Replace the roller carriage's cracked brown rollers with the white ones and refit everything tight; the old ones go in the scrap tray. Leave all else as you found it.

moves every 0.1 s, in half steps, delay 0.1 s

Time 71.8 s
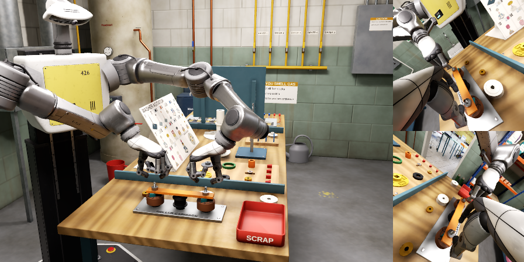C515 R459609509500600500597500476020t515525622i517576623m507547581r489543571e379525453 L500609498500600500597500476021t515475622i517424624m507453581r489457571e497537565

R499510501 L500506506
R500522503 L501518507
R500536503 L501534507
R500544500t500502500i500498500 L500544506t500498500i500502500
R497540500t501505500i501495500 L499540504t501495500i501505500
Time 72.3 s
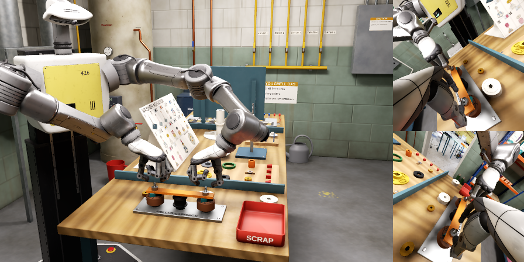C515 R460613509500600500597500476020t515525622i517576623m507547581r489543571e379529453 L501613499500600500597500476021t515475622i517424624m507453581r489457571e497539565

R497528500t501508500i501492500e501522501 L497526503t501492500i501508500
R497512500t502510500i501490500 L497510503t502490500i501510500
Rt500501500i500498500m500500499 Lt500498500i500502500m500500499
Rt500503499i500497499m500500497r500501498 Lt500496499i500504499m500500497r500500498
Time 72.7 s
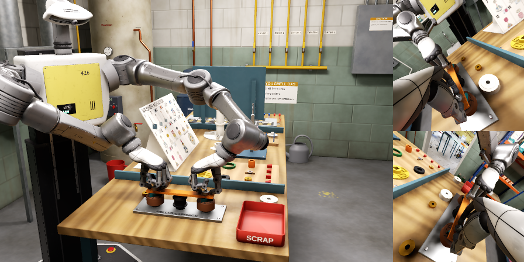C515 R460619509500600500597500476009t517532622i518568623m507547581r489543571e380534453 L501619499500600500597500476009t517468622i518431623m507453581r489457571e496544564

Rt500505498i501495498m500500496r500500497 Lt500493497i501506497m500500496r500500497
Rt500506498r500500497 L499500501t500493498r500500497
R499498501t500506499i501494499m500500497r500500497 L499498501t500493498i501507498m500500497r500500497
Rt500506499m500500497r500500497 L497496503t500494499m500500497r500500497
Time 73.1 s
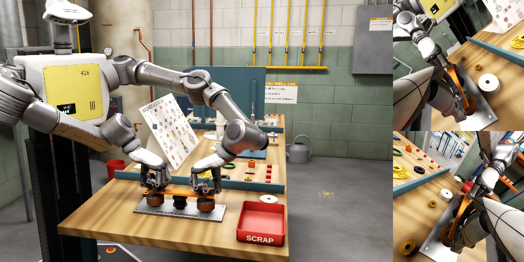C515 R460619509500600500597500476007t517533621i519567622m507547577r489543568e380534453 L501619499500600500597500476007t517466621i518433622m507453577r489457569e496544564

Rt500506499m500500497r500500497 Lt500494499m500500497r500500497
Rt500507498m500500497r500500497 Lt500494498m500500497r500500497
Lt500493498m500500497r500499497
R497498500t501507498i501494498m500500497r500501497
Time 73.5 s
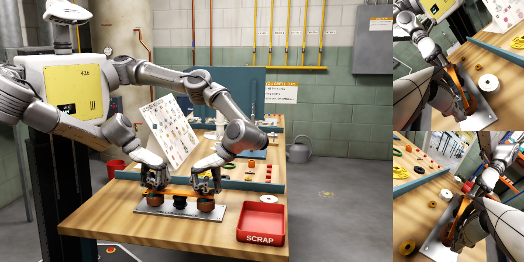C515 R460619509500600500597500476007t517534622i519566623m507547573r489544564e380534453 L501619499500600500597500476007t517466622i518433623m507453573r489457565e496543565

R497492500 L497490503t500493498m500500497r500499497
R499484501t500507498m500500497 L497480503
R499474501t500507499m500501498r500501499 L497468503
R499468501 L497462503t500493498m500499498r500498499
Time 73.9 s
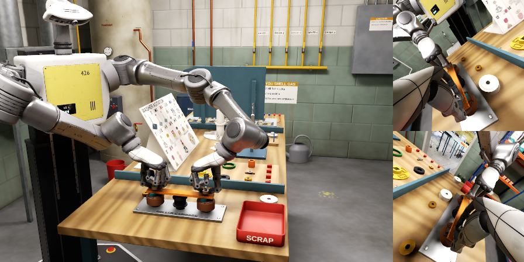C515 R460618509500600500597500476007t517534622i519567623m507547570r489545562e380533453 L501617499500600500597500476007t517466622i518433623m507453569r489455561e497542565

R499466501 L497460503
R499464501t500507498m500501499r499501499 L497464503
R497464500e499464501 L497468508
R496464499e496468501 L494476517
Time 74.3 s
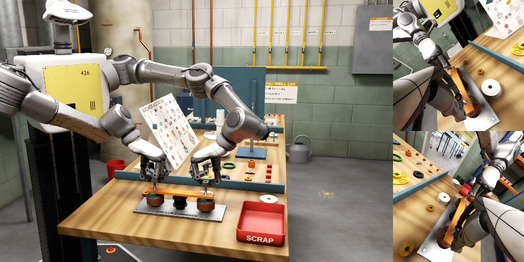C515 R460611509500600500597500476007t517534622i519567623m507548568r489546561e379528453 L501610499500600500597500476007t517466622i518433623m507452568r489453560e498537566

R493472496e492476497 L489496532e516484526
R492486489 L488518548
R488506479 L485532565
R482530473 L481546579
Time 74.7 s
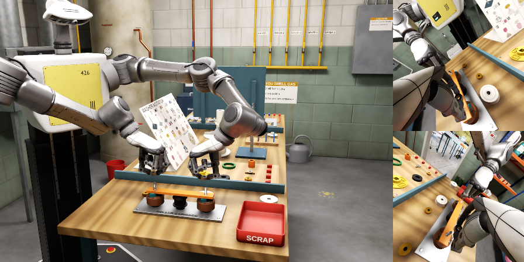C515 R459606508500600500597500476007t517534622i519567623m507549568r488546560e377522453 L500609505500600499597499476007t517466622i518433623m507452568r489453560e502533573

R479548467 L480548586t500493499
R475562460 L478548587t500493499
R471570456e464552482 L478548587t500493498
R471570456e468550487 L480546583501500501500t500493498
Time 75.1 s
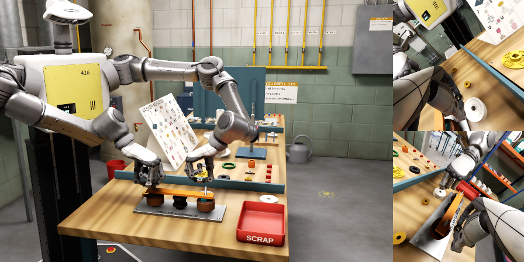C515 R455615501500600500597500476007t517534622i519567623m507549568r488546560e371530449 L496619522500600499597499476007t517466622i518433623m507452568r489453560e509533589

R475564463 L483540569t500493498
R482556473 L486536552t500493498
R489546486 L491536528t500493498
R494538494t500505498i500495498 L496538513t500495498i501505498
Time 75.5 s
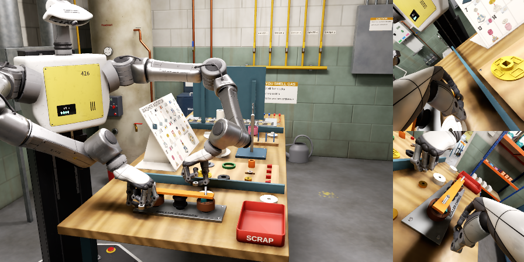C515 R450629493500600500597500476007t517534622i519567623m507549568r488546560e364540447 L493628537500600500597500476007t517466622i518433623m507452568r489453560e512536600

R497526500t500502499i500498499 L499530504t500498499i500502499
R499516501t500499500i500501500 L499518501t500501500i500499500
L497506500
Rt500499500i500501500 L497500500t500501500i500499500
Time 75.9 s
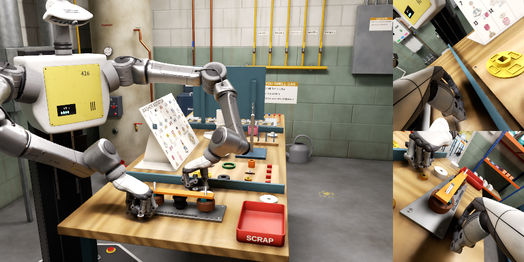C515 R450635492500600500597500476009t517533622i518568623m507549568r488546560e363545447 L492635538500600500597500476008t517467622i518432623m507452568r489453560e511540600

R497498500t500499500i500501500 Lt500501500
Rt500497500i500503500 Lt500503500i500497500
R497492500t499494500i499506500m500499504r500499503 L497492500t499507500i499494500m500501504r500501503
R499484501t499494500i499506500m500499506r500499506 L497484500i499494500m500502507r500501506
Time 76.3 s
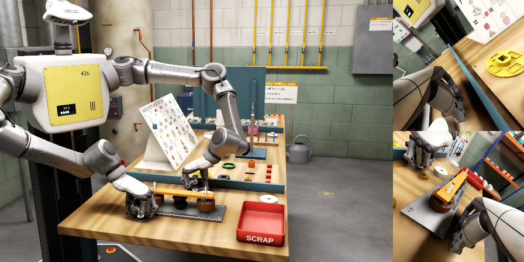C515 R450635492500600500597500476011t517532622i518570623m507549568r488546560e363546447 L492635538500600500597500476011t517468622i518430623m507452568r489453560e511540600

R499472501m500500506e504472499 L499472501m500501509r500501506
R499466501m500500507r501499506 L499464501m500500507r500501506
R497470500m500500506r501499505 L499468501m500499505r500502505
R497478500m500499505r500499504 L497478500
